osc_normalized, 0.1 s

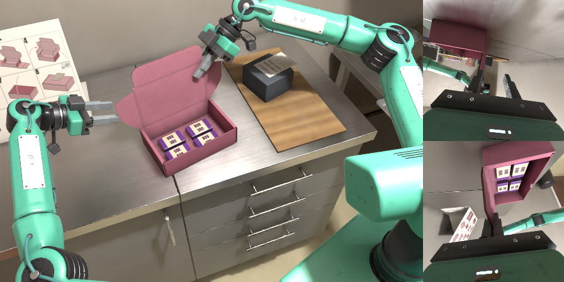R 696 -68 175, 7 74 -67, -100 9 0, 2. L 756 171 129, -8 -91 -41, 100 -8 0, 48. Base. Camera 48 333 786, 54 -36 -76, -60 -80 -4

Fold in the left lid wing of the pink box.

[0.000, 0.002, 0.001, 0.000, 0.000, 0.000, 1.00, -0.092, -0.049, -0.001, 0.000, 0.000, 0.000, 0.13, 0.000, 0.000, 0.000]
